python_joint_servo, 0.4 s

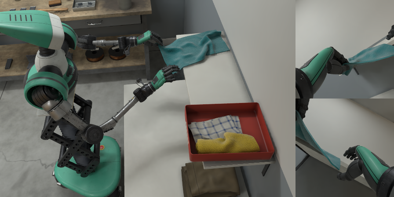R joints 36 21 -47 89 -89 -30 119, 644 -21 1161, 94 28 -20, 19 7 98, 66, tips 15 6 125, 21 87 125, 4 88 125, -12 88 121, -27 86 110. L joints 26 43 -26 121 -16 -44 60, 587 189 1207, 85 -5 -52, -52 3 -85, 0, tips 17 -38 126, 23 -51 126, 3 -48 126, -12 -47 122, -28 -49 109. Torso joints 366. Base. Camera 482 -1159 2241, 0 67 -74, 100 -7 -6
right.servo_j([0.633, 0.372, -0.823, 1.549, -1.545, -0.521, 2.070])
right.gripper.move(0.066)
right.move_thumb(0.015, 0.006, 0.125)
right.move_index(0.021, 0.087, 0.125)
right.move_middle(0.004, 0.088, 0.125)
right.move_ring(-0.012, 0.088, 0.121)
right.move_little(-0.027, 0.086, 0.110)
left.servo_j([0.446, 0.755, -0.461, 2.117, -0.276, -0.763, 1.040])
left.gripper.move(0.000)
left.move_thumb(0.017, -0.038, 0.126)
left.move_index(0.023, -0.051, 0.126)
left.move_middle(0.003, -0.048, 0.126)
left.move_ring(-0.012, -0.047, 0.122)
left.move_little(-0.028, -0.049, 0.109)
torso.move(0.366)
base.move(0.000, 0.000, 0.000)

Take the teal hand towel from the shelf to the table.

right.servo_j([0.665, 0.286, -0.868, 1.482, -1.642, -0.601, 2.109])
right.gripper.move(0.067)
right.move_thumb(0.015, 0.005, 0.124)
right.move_little(-0.028, 0.090, 0.108)
left.move_thumb(0.017, -0.061, 0.117)
left.move_index(0.020, -0.039, 0.121)
left.move_middle(0.004, -0.042, 0.123)
left.move_little(-0.028, -0.050, 0.109)
